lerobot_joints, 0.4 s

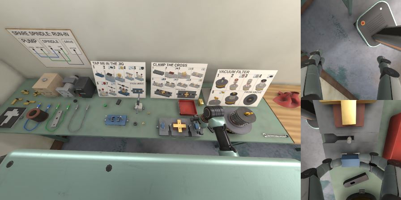R joints -11 20 112 20 -100 6, 358 -318 902, 0 0 -100, 100 2 0, 34, tips 0 -27 129, 12 24 130, -12 25 131. L joints -58 32 123 18 -62 69, 108 330 832, 0 0 -100, -64 -77 0, 126, tips 0 75 145, 12 -74 147, -12 -74 147. Torso joints 861. Base. Camera 120 2 1609, 54 2 -84, 3 -100 0
{"right_j1.pos": -10.8, "right_j2.pos": 20.4, "right_j3.pos": 112.0, "right_j4.pos": 20.4, "right_j5.pos": -99.7, "right_j6.pos": 6.3, "right_grip.pos": 27, "right_thumb_x.pos": 0.0, "right_thumb_y.pos": -27.1, "right_thumb_z.pos": 129.4, "right_index_x.pos": 11.5, "right_index_y.pos": 24.0, "right_index_z.pos": 130.3, "right_middle_x.pos": -11.5, "right_middle_y.pos": 24.8, "right_middle_z.pos": 130.6, "left_j1.pos": -58.1, "left_j2.pos": 31.8, "left_j3.pos": 122.6, "left_j4.pos": 18.5, "left_j5.pos": -61.7, "left_j6.pos": 68.8, "left_grip.pos": 100, "left_thumb_x.pos": 0.0, "left_thumb_y.pos": 75.1, "left_thumb_z.pos": 145.5, "left_index_x.pos": 11.5, "left_index_y.pos": -74.1, "left_index_z.pos": 146.5, "left_middle_x.pos": -11.5, "left_middle_y.pos": -74.1, "left_middle_z.pos": 146.5, "t1.pos": 861.1, "forward.pos": 0.0, "left.pos": 0.0, "turn_left.pos": 0.0}

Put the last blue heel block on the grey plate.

{"right_j1.pos": -11.0, "right_j2.pos": 20.0, "right_j3.pos": 111.1, "right_j4.pos": 20.0, "right_j5.pos": -98.8, "right_j6.pos": 5.9, "right_grip.pos": 15, "right_thumb_x.pos": 0.0, "right_thumb_y.pos": -19.5, "right_thumb_z.pos": 126.3, "right_index_x.pos": 11.5, "right_index_y.pos": 17.5, "right_index_z.pos": 128.1, "right_middle_x.pos": -11.5, "right_middle_y.pos": 18.2, "right_middle_z.pos": 127.6, "left_j1.pos": -58.1, "left_j2.pos": 31.8, "left_j3.pos": 122.6, "left_j4.pos": 18.5, "left_j5.pos": -61.7, "left_j6.pos": 68.8, "left_grip.pos": 100, "left_thumb_x.pos": 0.0, "left_thumb_y.pos": 75.2, "left_thumb_z.pos": 145.4, "left_index_x.pos": 11.5, "left_index_y.pos": -74.1, "left_index_z.pos": 146.5, "left_middle_x.pos": -11.5, "left_middle_y.pos": -74.1, "left_middle_z.pos": 146.5, "t1.pos": 861.1, "forward.pos": -0.1, "left.pos": 0.1, "turn_left.pos": 0.0}
